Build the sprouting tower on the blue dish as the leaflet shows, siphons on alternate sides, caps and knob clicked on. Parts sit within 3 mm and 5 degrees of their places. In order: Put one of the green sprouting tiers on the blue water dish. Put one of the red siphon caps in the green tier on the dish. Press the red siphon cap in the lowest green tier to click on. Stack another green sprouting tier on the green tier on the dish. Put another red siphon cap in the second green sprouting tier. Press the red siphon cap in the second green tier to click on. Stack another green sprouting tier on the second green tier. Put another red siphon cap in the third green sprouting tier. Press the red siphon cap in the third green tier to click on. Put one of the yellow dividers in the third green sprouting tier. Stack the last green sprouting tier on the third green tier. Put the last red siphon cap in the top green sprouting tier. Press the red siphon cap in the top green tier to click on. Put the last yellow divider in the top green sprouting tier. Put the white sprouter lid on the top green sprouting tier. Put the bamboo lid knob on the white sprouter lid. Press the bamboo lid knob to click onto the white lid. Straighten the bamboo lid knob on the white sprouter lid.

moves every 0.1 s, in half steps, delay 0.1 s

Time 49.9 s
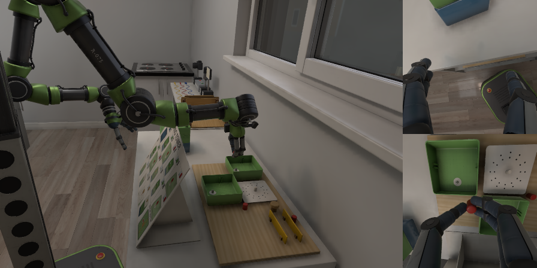C524 R536617488509599512532508406007t500488645i512510646m488513647e453561444 L415637547552584513494519402126t500575645i512426647m488426647e319568507

R422470622497456493500
R420472621495456495500t500509497i500494498
R416474619495456495500t500508497i500495498
R414474618493458495500t500509496i500494498m500490496
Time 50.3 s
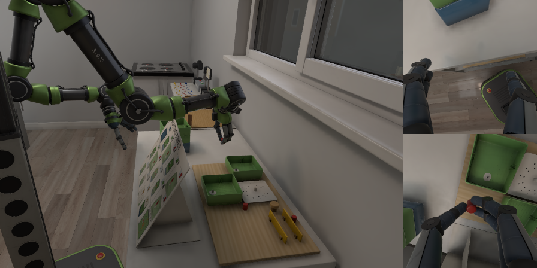C524 R525613507510599512554504416007t500487645i512510646m488513647e449562451 L415637547552584513494519402126t500575645i512426647m488426647e319568507

R411476615495458495500t500508496i500495498m500491496
R407476613493458497500
R406478610493458497500t500508497
R402480608492460499500
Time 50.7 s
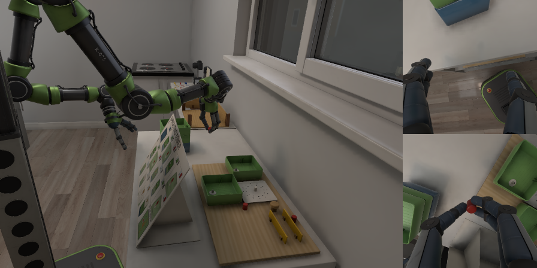C524 R511609526510599510572499431007t500487645i512510646m488513647e446562459 L415637547552584513494519402126t500575645i512426647m488426647e319568507

R398484607492460499500
R395488602492460499500
R392492600492460499500
R390498597492460499500
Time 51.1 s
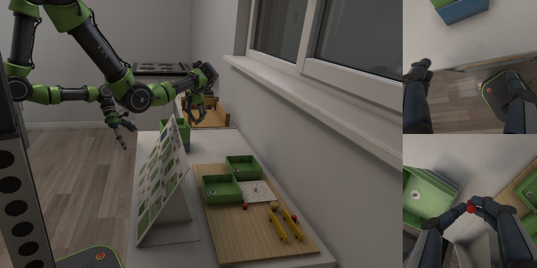C524 R495607543510599507586496449007t500487645i512510646m488513647e443560469 L415637547552584513494519402126t500575645i512426647m488426647e319568507

R389504593492460500500
R388516589489460504500
R398522576487464506500
R414526559487468506500
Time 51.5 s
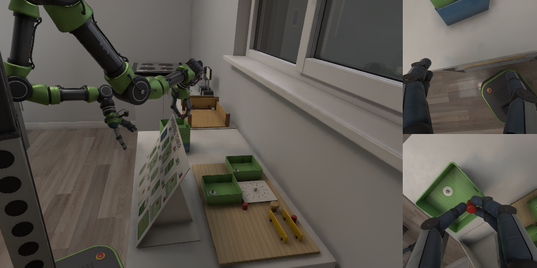C524 R478608558508600504595494469007t500487645i512510646m488513647e440557479 L415637547552584513494519402126t500575645i512426647m488426647e319568507

R440522537489476504500t500510496i500494497m500490496
R464512518
R485504505i500494498
Rt500508497i500496499m500491497
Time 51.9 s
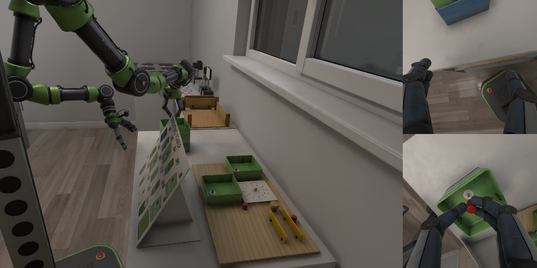C524 R468611564506600499598494482007t500487645i512510646m488513647e438552487 L415637548553584513494519402126t500575645i512426647m488426647e319568507

hold
Ri500495498
hold
hold
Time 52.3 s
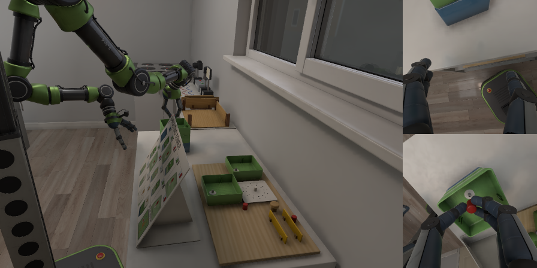C524 R468612564506600499598494482007t500487645i512510646m488513647e438552487 L415637547552584513494519402126t500575645i512426647m488426647e319568507

hold
R501500496
hold
hold
hold
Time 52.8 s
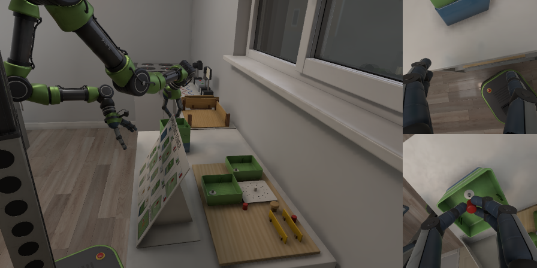C524 R468612564506600499598494482007t500487645i512510646m488513647e438552487 L415637547553584513494519402126t500575645i512426647m488426647e319568507

hold
R498514500497502507500
R500530502494502511500
R500540502493502513500
R500542500
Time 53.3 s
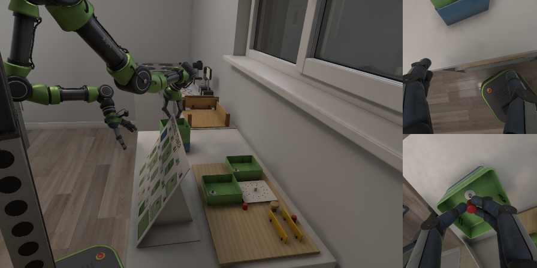C524 R468615564502600497598497481007t500487645i512510646m488513647e439550489 L415637547553584513494519402126t500575645i512426647m488426647e319568507

R498536498
R499530496
R498524498
R498522498
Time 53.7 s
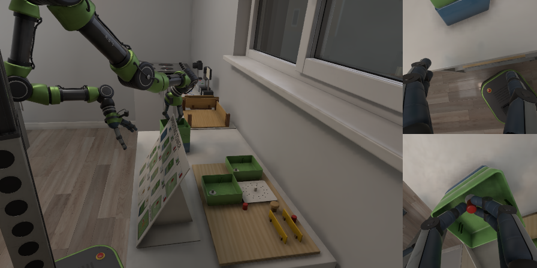C524 R468621565499600495598500481007t500487645i512510646m488513647e441547491 L415637547552584513494519402126t500575645i512426647m488426647e319568507

R498516498
hold
hold
hold
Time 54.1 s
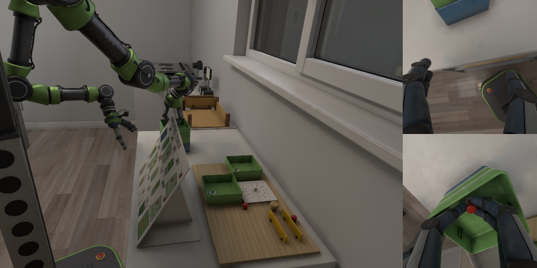C524 R468623565499600495598500481007t500487645i512510646m488513647e442546492 L415637547553584513494519402126t500575645i512426647m488426647e319568507

hold
hold
R499500496
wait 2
Rt500504498i500498499m500495498
Rt500501500i500500501m500500501
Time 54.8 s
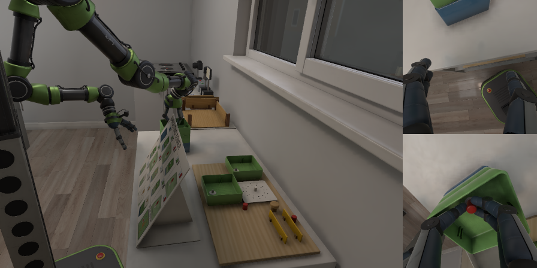C524 R468623565499600495598500481007t500487645i512510646m488513647e442546492 L415637547553584513494519402126t500575645i512426647m488426647e319568507

Rt500498500i500502500m500502500
Rt500497500i500503500m500503500
Rt500496500i500504500m500504500
Rt500495500i500507500m500505500
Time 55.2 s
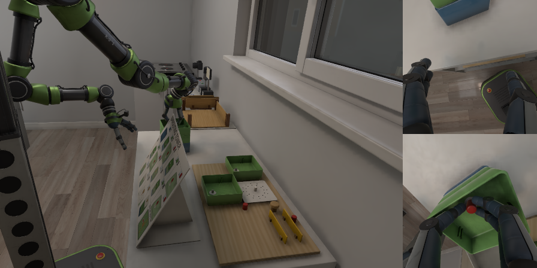C524 R468623564499600495598500481012t500485645i512513646m488516647e442546492 L415637547553584513494519402126t500575645i512426647m488426647e319568507

R498498498i500506500
hold
hold
Rt500499500m500500499
R498488498
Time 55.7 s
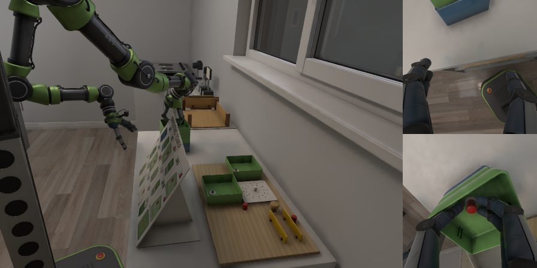C524 R468623564499600495598500481022t500480645i512519646m488520647e442546492 L415637547553584513494519402126t500575645i512426647m488426647e319568507

R499468496502500500500
R489456492504500499500
R476458485506500499500
R469476480508500500500
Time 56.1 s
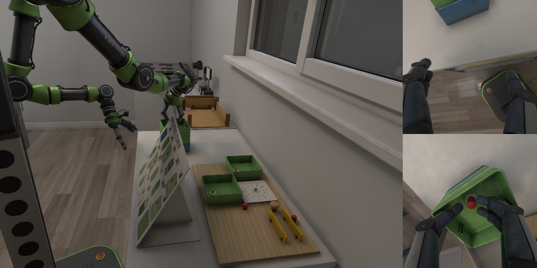C524 R467619564499600497598500481023t500480645i512519646m488520646e441548490 L415637547552584513494519402126t500575645i512426647m488426647e319568507

R471496480506500499500
R482510486
R494518491
R501520492
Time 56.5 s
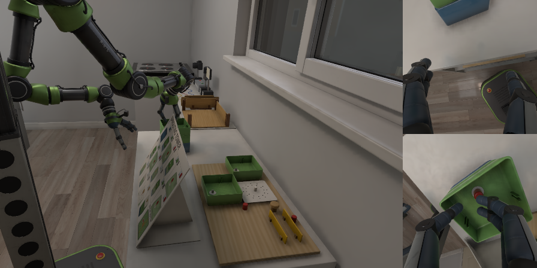C524 R463618562500600500598500481023t500479645i512519646m488520646e437554485 L415637547553584513494519402126t500575645i512426647m488426647e319568507

R503520493
R504522491
Ri500504502
Ri500506504
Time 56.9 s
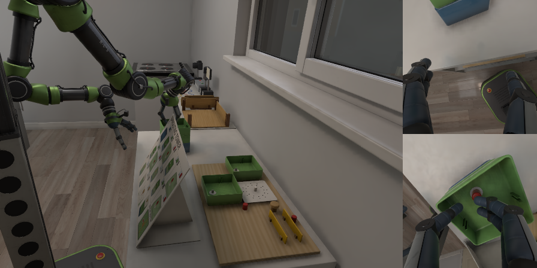C524 R464620561501600501598499481020t500479645i512515643m488520646e437554484 L415637547553584513494519402126t500575645i512426647m488426647e319568507

R497514493i500508505
Ri500509505
Ri500510506
R495512495i500511506
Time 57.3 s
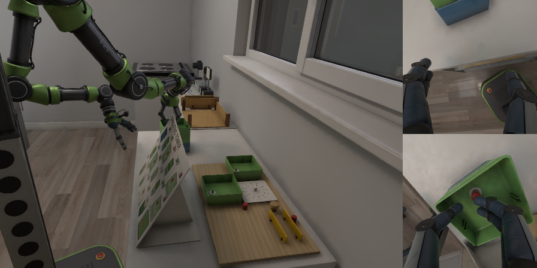C524 R464620561501600501598499481020t500479645i512514643m488520646e437554484 L415637547553584513494519402126t500575645i512426647m488426647e319568507

R490500498i500512507
R485484501500500502500i500513507
R487468502504498499500i500513506
R496456501509494494500i500511504
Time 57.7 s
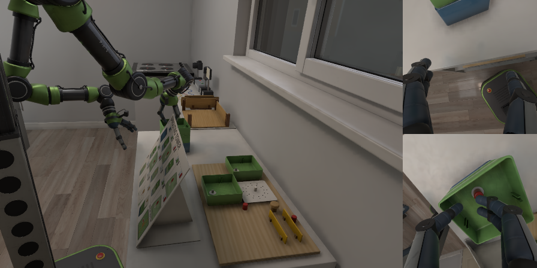C524 R463618562501600501598499481023t500479645i512520648m488520646e436555484 L415637547553584513494519402126t500575645i512426647m488426647e319568507

R514450503519486485500i500502500
R530456504526480479500t500503500i500491497m500497500
R553464508531476475500i500487496m500498500
R571470509532474471500i500492497
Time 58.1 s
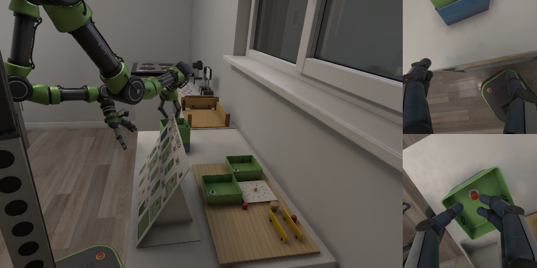C524 R466611563508599511599493488022t500481645i512523649m488518646e434557481 L415637547552584513494519402126t500575645i512426647m488426647e319568507

R594476510526470470500t500503499i500493498m500498500
R611482505520466469500t500507498i500493498m500495499
R620486498514462468500t500500501i500501500m500499500
R625492487510460469500t500498501i500502500
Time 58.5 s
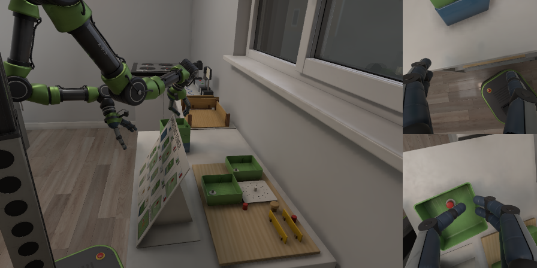C524 R481608565520594528598478503011t500486644i512513646m488515646e437558479 L415637547553584513494519402126t500575645i512426647m488426647e319568507

R619496476506460469500
R615500465504458470500
R606504455501456472500
R600508446497456475500
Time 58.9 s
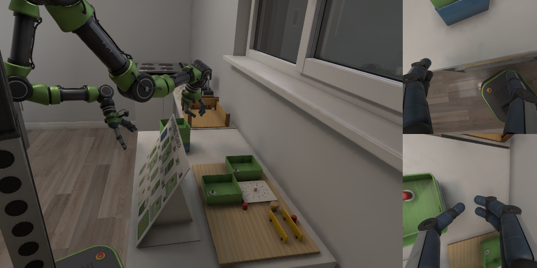C524 R500607562528589537590462523016t500483645i512516646m488516646e444554479 L415637547552584513494519402126t500575645i512426647m488426647e319568507

R589512438494454477500
R582514434492454478500
R575514429490454480500
R567516423487454481500
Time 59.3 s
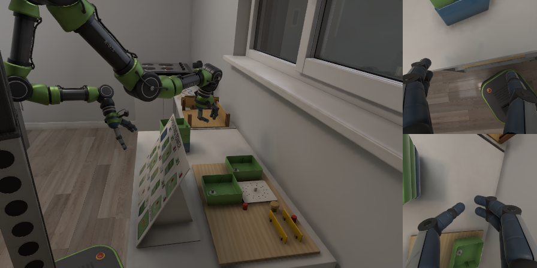C524 R515609553529586542576453545016t500483645i512516646m488516646e450552477 L415637547552584513494519402126t500575645i512426647m488426647e319568507

R561518416487454483500
R553518412484454487500
R546520407482454488500
R541520404479454492500
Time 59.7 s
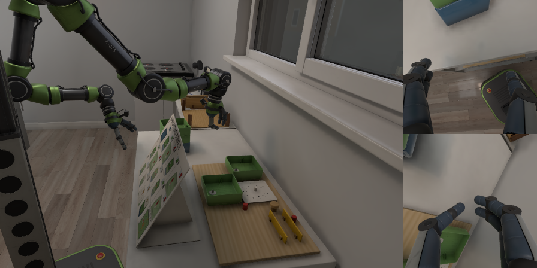C524 R525612540525587543557451566016t500483645i512516646m488516646e453552473 L415637547553584513494519402126t500575645i512426647m488426647e319568507

R535520401479454494500
R529520400476454497500
R524518397476454499500
R518518394475456501500
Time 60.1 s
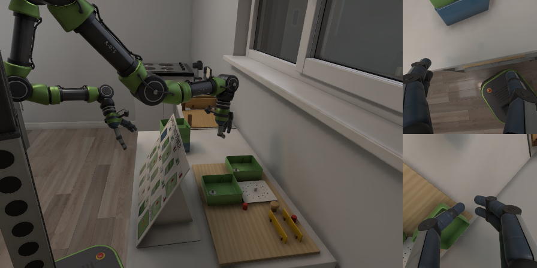C524 R531616524518591538536458583016t500483645i512516646m488516646e456553469 L415637547552584513494519402126t500575645i512426647m488426647e319568507

R512518394474458507500
R505518397471460513500
R499516400470462519500
R494516401470464521500
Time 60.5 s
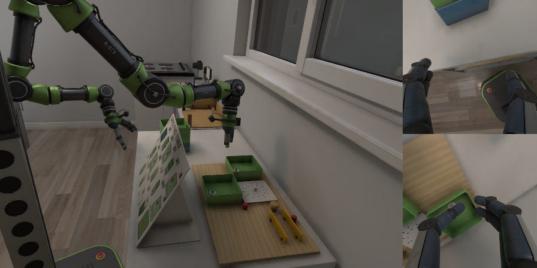C524 R533619507506596528517472594016t500483645i512516646m488516646e458553465 L415637547552584513494519402126t500575645i512426647m488426647e319568507

R490514400471464523500
R484514399473464525500
R478512400474466528500
R472512401476466528500
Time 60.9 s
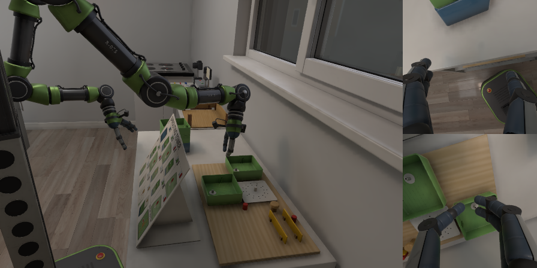C524 R531622491489599512500488599016t500483645i512516646m488516646e461552463 L416637547552584513494519402126t500575645i512426647m488426647e319568507

R470510413478470528500
R471508427481474525500
R478502453487482516500
R486500475492490509500
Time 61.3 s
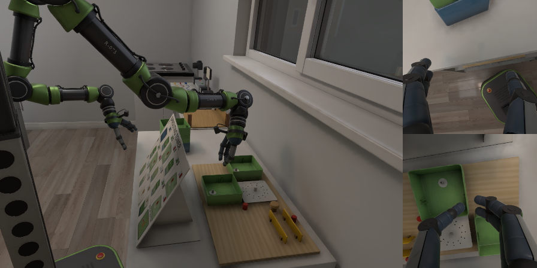C524 R527624477473596498485498599016t500483645i512516646m488516646e462552461 L415637547552584513494519402126t500575645i512426647m488426647e319568507

hold
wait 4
R498498502
hold
hold
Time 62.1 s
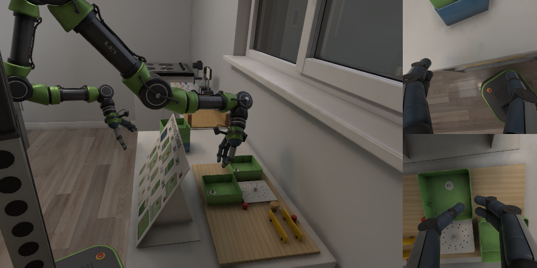C524 R526624475471596495482500598016t500483645i512516646m488516646e462552460 L415637547552584513494519402126t500575645i512426647m488426647e319568507

R488522500
R478546498
R470570496
R470576496t500504500i500497500m500497500
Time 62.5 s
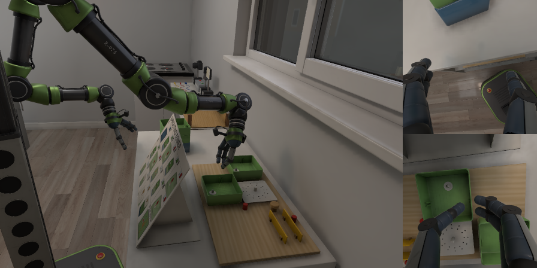C524 R524626476471596495482500598016t500483645i512516646m488516646e461553460 L415637547552584513494519402126t500575645i512426647m488426647e319568507

R474570495t500505500i500496500m500496500
R478560496t500505500i500496500
R486538497t500505500i500496500m500496500
Rt500505500i500496500m500496500
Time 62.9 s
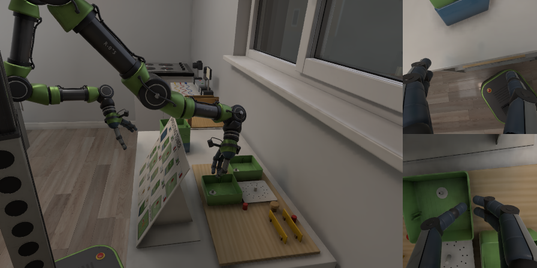C524 R520638475471595495482500598009t500487645i512513646m488513646e461553461 L415637547552584513494519402126t500575645i512426647m488426647e319568507

Rt500505500i500496500m500496500
Rt500505500i500496500m500496500
Rt500499500i500496500m500496500
Rt500505498i500497499m500497499
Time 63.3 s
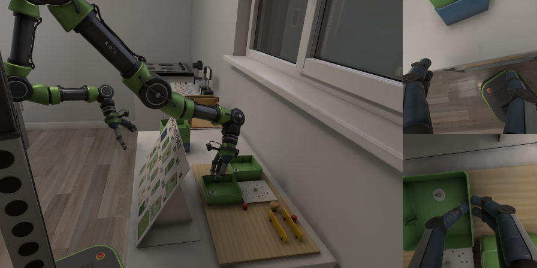C524 R520640475471596495482500598000t500491646i512509647m488509647e461552461 L415637547552584513494519402126t500575645i512426647m488426647e319568507

Rt500515492i500489495m500490495
Rt500525485i500483491m500483491
R498486500t500527483i500480489m500481489
R498460500500498498500m500481490
R498430500505492493500t500525485
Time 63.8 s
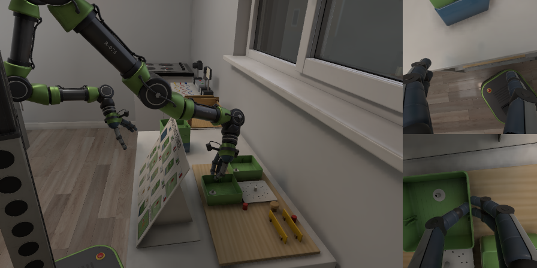C524 R520640475471596495482500598000t500494644i512507646m488508646e461553461 L416637547552584513494519402126t500575645i512426647m488426647e319568507

R496404501511484486500
R491390502516474479500
R488382508517468475500
R485382513517462475500
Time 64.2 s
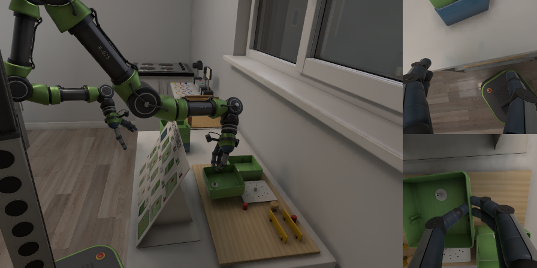C524 R520628475477597498475496597000t500493644i512507646m488508646e451560456 L416637547552584513494519402126t500575645i512426647m488426647e319568507

R483386523514458478500
R480394533512454482500
R477404545507452487500
R474416552504450491500
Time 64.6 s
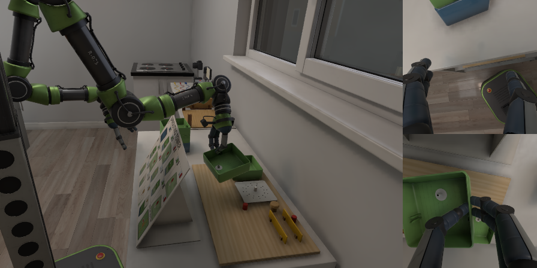C524 R518610479490599503454493588000t500493644i512507646m488508646e440566453 L415637547552584513494519402126t500575645i512426647m488426647e319568507

R468432563499448496500
R462448572496448501500
R456462579493448503500
R453474587491450502500
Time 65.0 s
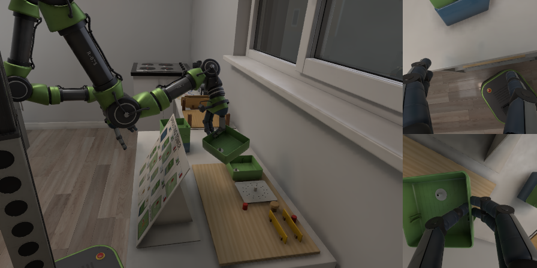C524 R514599488493600501431494572000t500493644i512507646m488508646e437567454 L415637547552584513494519402126t500575645i512426647m488426647e319568507

R446486592492450499500
R439496596491450494500
R432504599492450490500
R426510602492450488500
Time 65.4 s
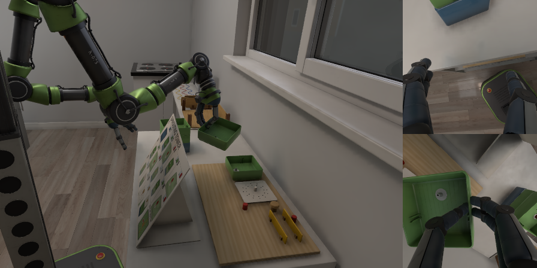C524 R506596502493600494414497550000t500493644i512507646m488508646e434567459 L416637547552584513494519402126t500575645i512426647m488426647e319568507

R419514603492450488500
R413516604492450490500
R409514603489450492500
R406512600487450491500
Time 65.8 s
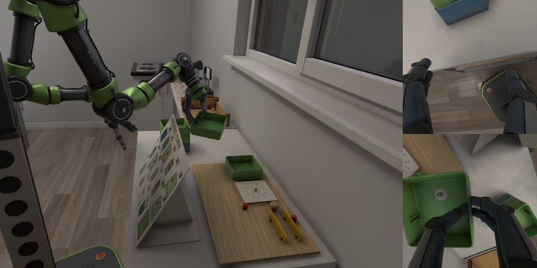C524 R494598519501599488403504525000t500493644i512507646m488508646e427568463 L415637547552584513494519402126t500575645i512426647m488426647e319568507

R400508597485450493500
R395508594485452495500
R389508591482452497500
R391510583482456499500
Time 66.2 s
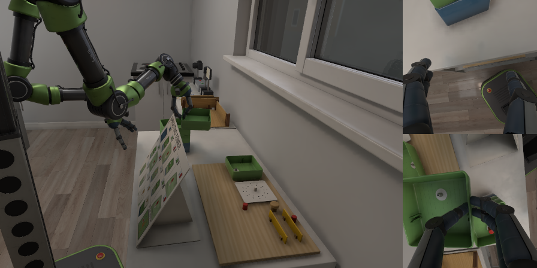C524 R479600534509598482400509497000t500493644i512507646m488508646e422567468 L415637547552584513494519402126t500575645i512426647m488426647e319568507

R403512571484460499500
R425514551488470500500
R456510530494482501500
R479504512m500480490
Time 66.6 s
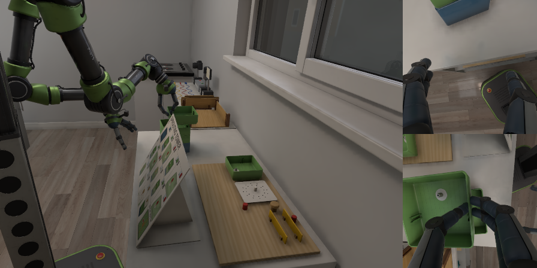C524 R464602547515596475404508474000t500493644i512507646m488508646e417565474 L415637547552584513494519402126t500575645i512426647m488426647e319568507

hold
hold
hold
hold
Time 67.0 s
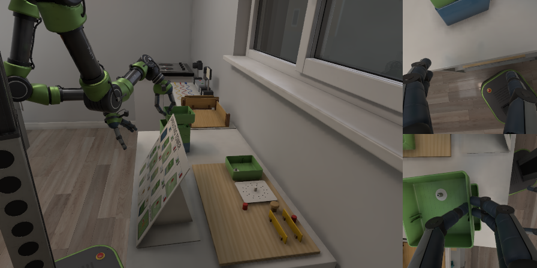C524 R461603549515595474405507470000t500493644i512507646m488508646e416565475 L415637547552584513494519402126t500575645i512426647m488426647e319568507

hold
R499498496
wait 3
R485506503503498496500
R470516509503498494500
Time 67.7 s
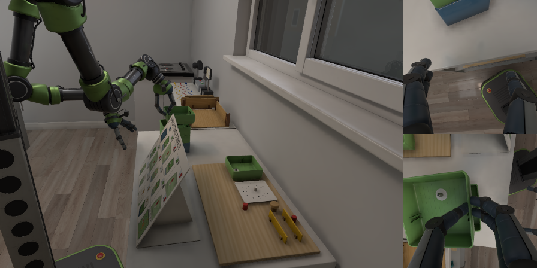C524 R461603548515595474405507470000t500493644i512507646m488508646e416565474 L415637547552584513494519402126t500575645i512426647m488426647e319568507

R465528512
R472534509
R485534505
R494528501502500498500
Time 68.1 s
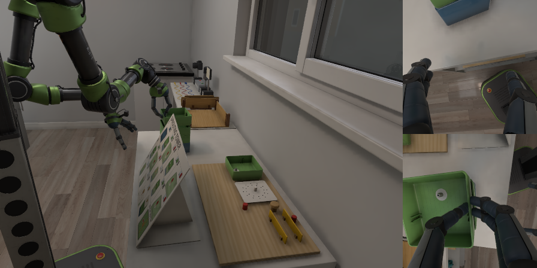C524 R457607550518595475405510470000t500493644i512507646m488508646e414565474 L415637547553584513494519402126t500575645i512426647m488426647e319568507

R498518500
R500512500
hold
hold
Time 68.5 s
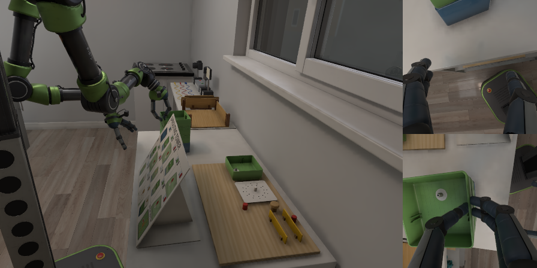C524 R456611551518595476405510470000t500493644i512507646m488508646e414565474 L415637547552584513494519402126t500575645i512426647m488426647e319568507

hold
R500502498500500500500t500519490i500485493m500484492
Rt500507497i500495498m500494498
Rt500499500i500501500m500501500
Rt500498500i500502500m500502500
Rt500497500i500503500m500503500
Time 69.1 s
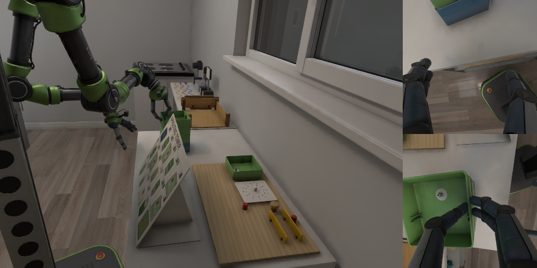C524 R456611551518595476405510470000t500492645i512508646m488509646e414565474 L415637547553584513494519402126t500575645i512426647m488426647e319568507

Rt500496500i500504500m500504500
Rt500491500i500509500m500509500
Ri500507500m500507500
Ri500505501
